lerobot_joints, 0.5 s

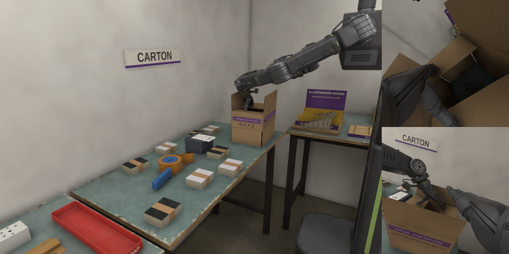R joints 71 41 -108 140 1 -81 128, 402 -33 302, 25 44 -86, 97 -15 20, 24, tips 47 87 63, 23 120 82, 4 127 88, -15 123 81, -33 103 71. L joints 59 21 -77 61 96 -54 -59, 559 33 176, 0 0 -100, -7 100 0, 81, tips 13 32 88, 18 -110 89, 3 -112 90, -10 -111 88, -26 -106 69. Torso joints 915. Base. Camera 81 1410 531, 52 -80 -30, -85 -53 -4
{"right_j1.pos": 71.1, "right_j2.pos": 41.3, "right_j3.pos": -108.4, "right_j4.pos": 139.7, "right_j5.pos": 0.8, "right_j6.pos": -81.2, "right_j7.pos": 127.6, "right_grip.pos": 29, "right_thumb_x.pos": 46.8, "right_thumb_y.pos": 87.2, "right_thumb_z.pos": 62.7, "right_index_x.pos": 22.9, "right_index_y.pos": 120.3, "right_index_z.pos": 81.6, "right_middle_x.pos": 3.7, "right_middle_y.pos": 126.8, "right_middle_z.pos": 88.4, "right_ring_x.pos": -15.2, "right_ring_y.pos": 123.1, "right_ring_z.pos": 80.5, "right_little_x.pos": -33.2, "right_little_y.pos": 103.2, "right_little_z.pos": 71.3, "left_j1.pos": 59.4, "left_j2.pos": 20.6, "left_j3.pos": -77.3, "left_j4.pos": 61.2, "left_j5.pos": 95.9, "left_j6.pos": -53.9, "left_j7.pos": -59.3, "left_grip.pos": 100, "left_thumb_x.pos": 12.6, "left_thumb_y.pos": 31.6, "left_thumb_z.pos": 88.3, "left_index_x.pos": 17.9, "left_index_y.pos": -110.2, "left_index_z.pos": 89.5, "left_middle_x.pos": 3.3, "left_middle_y.pos": -111.7, "left_middle_z.pos": 90.4, "left_ring_x.pos": -10.4, "left_ring_y.pos": -111.4, "left_ring_z.pos": 87.7, "left_little_x.pos": -26.0, "left_little_y.pos": -105.6, "left_little_z.pos": 69.1, "t1.pos": 915.3, "forward.pos": 0.0, "left.pos": 0.0, "turn_left.pos": 0.0}

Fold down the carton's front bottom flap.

{"right_j1.pos": 52.6, "right_j2.pos": 47.1, "right_j3.pos": -109.3, "right_j4.pos": 129.9, "right_j5.pos": -43.2, "right_j6.pos": -70.1, "right_j7.pos": 102.3, "right_grip.pos": 30, "right_thumb_x.pos": 47.8, "right_thumb_y.pos": 86.9, "right_thumb_z.pos": 62.7, "right_index_x.pos": 22.9, "right_index_y.pos": 120.2, "right_index_z.pos": 81.6, "right_middle_x.pos": 3.7, "right_middle_y.pos": 129.6, "right_middle_z.pos": 84.3, "right_ring_x.pos": -14.7, "right_ring_y.pos": 122.7, "right_ring_z.pos": 81.1, "right_little_x.pos": -33.2, "right_little_y.pos": 102.9, "right_little_z.pos": 71.8, "left_j1.pos": 59.1, "left_j2.pos": 20.4, "left_j3.pos": -77.3, "left_j4.pos": 60.7, "left_j5.pos": 96.1, "left_j6.pos": -53.9, "left_j7.pos": -59.7, "left_grip.pos": 100, "left_thumb_x.pos": 13.6, "left_thumb_y.pos": 30.5, "left_thumb_z.pos": 90.3, "left_index_x.pos": 17.9, "left_index_y.pos": -110.5, "left_index_z.pos": 89.2, "left_middle_x.pos": 3.3, "left_middle_y.pos": -107.7, "left_middle_z.pos": 92.4, "left_ring_x.pos": -10.0, "left_ring_y.pos": -112.0, "left_ring_z.pos": 87.2, "left_little_x.pos": -25.7, "left_little_y.pos": -105.8, "left_little_z.pos": 69.0, "t1.pos": 915.3, "forward.pos": 0.0, "left.pos": 0.0, "turn_left.pos": 0.0}
